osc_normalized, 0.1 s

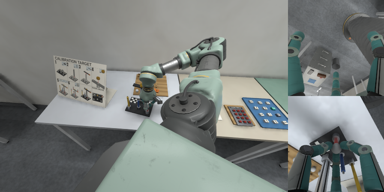R 259 -433 93, 0 0 -100, 72 70 0, 21, tips 0 -18 146, 17 9 146, -16 9 146. L 360 273 430, 0 0 -100, 0 -100 0, 142, tips 0 82 147, 71 -41 147, -71 -41 147. Base. Head -59 48. Camera 65 -68 647, 34 -57 -75, -86 -52 0

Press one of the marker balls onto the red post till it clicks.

[-0.001, -0.002, 0.055, 0.000, 0.000, 0.000, 0.65, 0.000, -0.009, -0.002, 0.011, 0.006, -0.001, -0.011, 0.006, -0.002, 0.000, 0.000, 0.000, 0.000, 0.000, 0.000, -1.00, 0.000, 0.000, 0.000, 0.000, 0.000, 0.000, 0.000, 0.000, 0.000, 0.000, 0.000, 0.000, 0.000, 0.000]
